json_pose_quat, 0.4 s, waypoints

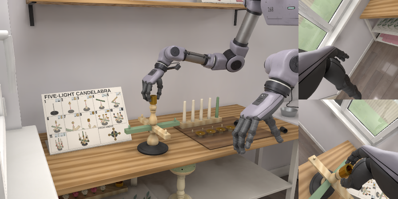R 480 -335 264, 0 -2 -100, 86 51 -1, 43, tips 15 18 124, 23 75 125, 5 76 125, -11 40 66, -27 38 59. L 317 326 303, -15 17 -98, -99 4 16, 96, tips 15 12 123, 26 -105 124, 5 -106 125, -16 -106 122, -40 -102 103. Base. Camera 735 995 618, -17 -95 -26, -98 17 0
{"right": {"position": [0.480, -0.335, 0.264], "rotation": [0.003, 0.495, 0.869, -0.008], "gripper": 0.043, "thumb": [0.015, 0.018, 0.124], "index": [0.023, 0.075, 0.125], "middle": [0.005, 0.076, 0.125], "ring": [-0.011, 0.040, 0.066], "little": [-0.027, 0.038, 0.059]}, "left": {"position": [0.317, 0.326, 0.303], "rotation": [0.003, -0.684, 0.721, 0.112], "gripper": 0.096, "thumb": [0.015, 0.012, 0.123], "index": [0.026, -0.105, 0.124], "middle": [0.005, -0.106, 0.125], "ring": [-0.016, -0.106, 0.122], "little": [-0.040, -0.102, 0.103]}, "base": [0.000, 0.000, 0.000]}

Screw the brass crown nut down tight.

{"right": {"position": [0.480, -0.336, 0.266], "rotation": [0.000, 0.061, 0.998, -0.003], "thumb": [0.015, 0.017, 0.124], "middle": [0.005, 0.075, 0.125]}, "left": {"position": [0.317, 0.326, 0.304]}}
